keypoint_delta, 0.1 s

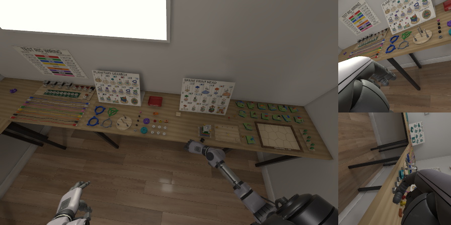R 159 887 274, -11 77 63, -99 -12 -2, 22, tips 15 21 109, 23 72 109, 5 44 74, -11 40 66, -27 37 60. L -380 690 -34, 0 100 0, 47 0 -88, 96, tips 15 12 123, 26 -105 124, 5 -106 125, -16 -106 122, -40 -102 103. Base. Head -28 58. Camera 961, 0 85 53, 100 0 0

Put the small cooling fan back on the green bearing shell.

R500500500500500500500500500t500499500i500500500m500500499r500500499l500500500 L500500500 B503503494
